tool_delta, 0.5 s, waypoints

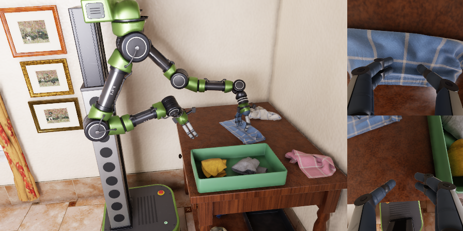R 66 679 1187, 50 86 4, 9 -1 -100, 40, tips 0 -29 146, 12 28 147, -12 28 147. L 370 754 1368, 0 100 0, 33 0 -94, 50, tips 0 34 146, 12 -33 147, -12 -33 147. Base. Camera 1542, -2 43 90, 100 5 0

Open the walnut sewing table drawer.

R500500500500500500499t500500500i500500500m500500500 L501500512500500500499t500500500i500500500m500500500 B500500500
